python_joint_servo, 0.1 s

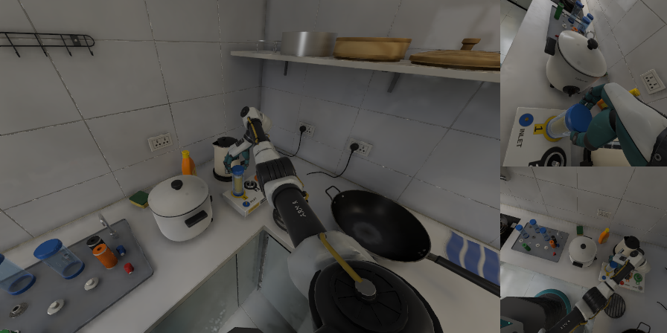R joints 71 37 35 52 -106 -81, 553 -487 1000, 0 1 -100, 46 89 1, 50, tips 16 15 124, 24 80 125, 6 79 125, -10 40 61, -21 40 55. Torso joints 347. Base. Head -45 34. Camera 73 -68 1465, 56 -59 -58, -71 -71 2
arm.servo_j([1.240, 0.640, 0.615, 0.909, -1.852, -1.421])
arm.gripper.move(0.050)
arm.move_thumb(0.016, 0.015, 0.124)
arm.move_index(0.024, 0.080, 0.125)
arm.move_middle(0.006, 0.079, 0.125)
arm.move_ring(-0.010, 0.040, 0.061)
arm.move_little(-0.021, 0.040, 0.055)
torso.move(0.347)
base.move(0.000, 0.000, 0.000)
head.move(-0.787, 0.591)

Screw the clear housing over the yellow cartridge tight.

arm.servo_j([1.070, 0.687, 0.883, 1.029, -1.811, -1.173])
arm.gripper.move(0.035)
arm.move_thumb(0.016, 0.035, 0.121)
arm.move_index(0.023, 0.068, 0.124)
arm.move_middle(0.006, 0.069, 0.122)
arm.move_ring(-0.010, 0.040, 0.058)
arm.move_little(-0.021, 0.040, 0.053)
head.move(-0.786, 0.592)
